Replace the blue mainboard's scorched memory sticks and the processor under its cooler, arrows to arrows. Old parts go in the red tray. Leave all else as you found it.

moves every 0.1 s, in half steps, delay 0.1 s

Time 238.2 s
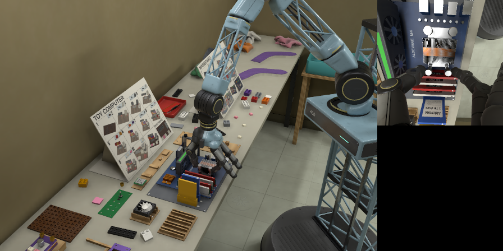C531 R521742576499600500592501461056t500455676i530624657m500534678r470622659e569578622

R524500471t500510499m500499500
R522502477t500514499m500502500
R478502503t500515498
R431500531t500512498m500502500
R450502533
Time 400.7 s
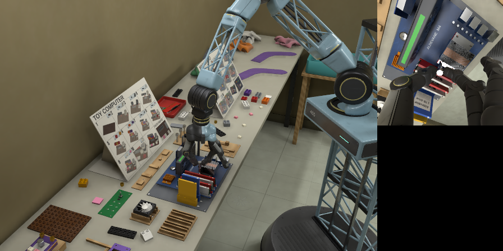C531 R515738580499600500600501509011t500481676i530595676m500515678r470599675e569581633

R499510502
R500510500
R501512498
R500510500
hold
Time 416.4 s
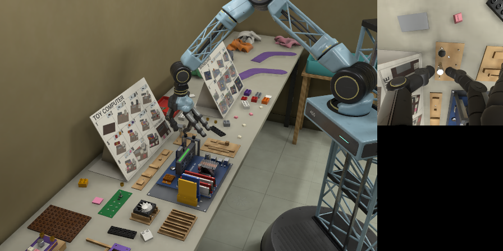C531 R495747658500600500592500461023t500476676i530625657m500522678r470625657e577597670

hold
hold
Rt500501500m500498500
Rt500504500m500495500
Rm500495500
Rt500504500m500495500
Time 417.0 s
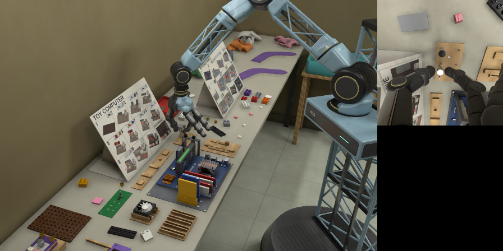C531 R495747658500600500592500461018t500478676i530625657m500519678r470625657e577597670

Rt500504500m500495500
Rt500504500m500498500
Rt500501499i500499501m500496498
Rt500503498i500495504m500491496r500497503
Rt500506497i500493506m500487494r500492507
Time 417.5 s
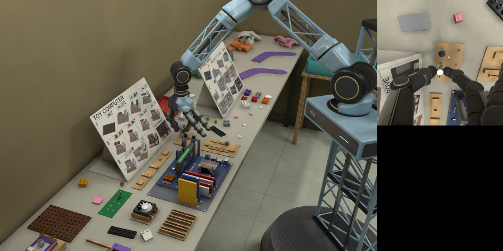C531 R495747658500600500592500461012t500480676i530623658m500516678r470624657e577597670

Ri500492506m500489496r500491508
Rt500507498i500492506r500491507
Ri500492506r500491506
Ri500492505m500489496r500493505
Ri500492505r500492505
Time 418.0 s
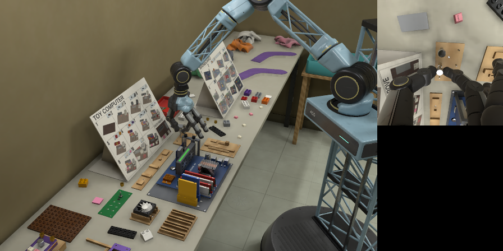C531 R495747658500600500592500461011t500481675i530611668m500515678r470610668e577597670

Ri500492505r500492505
R500494500i500492505
R500488500i500492505r500495503
R500480500i500493503
R502472494
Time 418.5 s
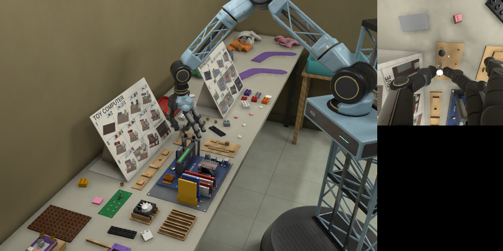C531 R495745658500600500592500461011t500481675i530600674m500515678r470602674e577596670

R510460473500496500500
R520450447500490500500i500498501
R526442429500488500500
R529438422500488500500
R530438420500486497500
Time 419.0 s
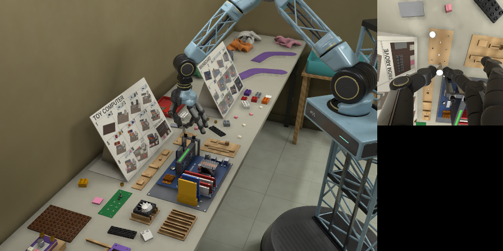C531 R500731644499600500595501469011t500481675i530595676m500515678r470601674e583583663

R530438420500486497500
R529446419498486499500
R531454413498486499500
R533466407498484499500
R534478405500484500500
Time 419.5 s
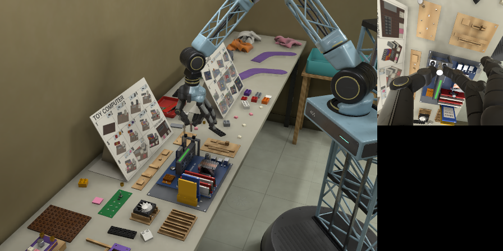C531 R508717620500600500598500482011t500481675i530595676m500515678r470601674e589571652

R537488405500484500500
R536496402498482499500
R536498402498482499500
R535500404498484499500
R535506404498484499500
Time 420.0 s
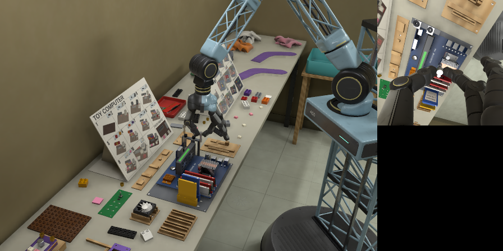C531 R518716594500600500600500498011t500481675i530595676m500515678r470601674e588567640

R534518405500484500500
R529544422500486500500
R522568441498490499500e446536472
R511580468e442544481
R506576489500498500500e449542484
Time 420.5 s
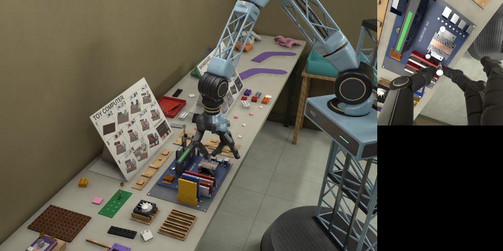C531 R524730576500600500600500508011t500481675i530595676m500515678r470601674e577573630

R504554498e467528490
R502528501e484514495
R500510500e494504498
R500502500e498500499
Re501498498
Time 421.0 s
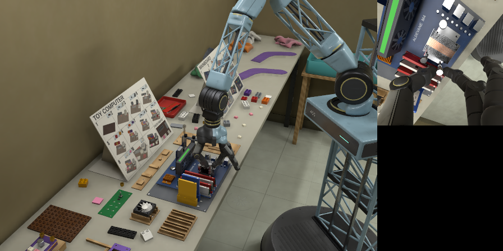C531 R525738575500600500600500509011t500481675i530595676m500515678r470601674e572577629

hold
hold
R501504498499500502500
R503508500500500503500
R503510500500500503500
R501510498
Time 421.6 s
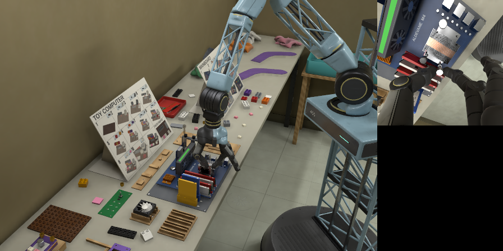C531 R525739575499600501600501509011t500481675i530595676m500515678r470601674e571577627

R500512500
R499512502
R500508500
hold
hold
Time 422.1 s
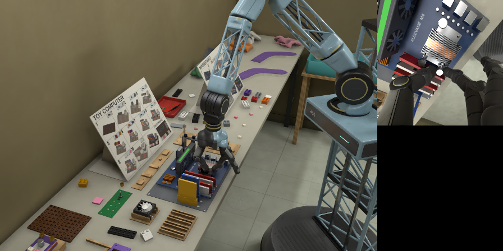C531 R525742575498600500600502509011t500481675i530595676m500515678r470601674e570578626

R500500500
hold
R500500500500512500500
R500500500500538500500
R498500499502558501500
R498500499502564501500
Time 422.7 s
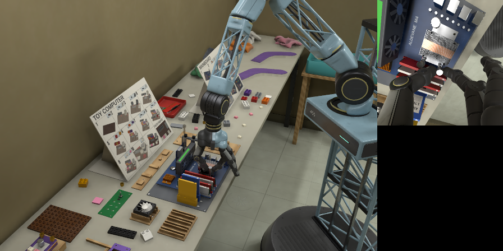C531 R525742575498600501599502490011t500481675i530595676m500515678r470601674e570577624

R498500499500564500500
R497500500500564500500
R497500500500564500500
R498500499500564500500
R497500500500552500500
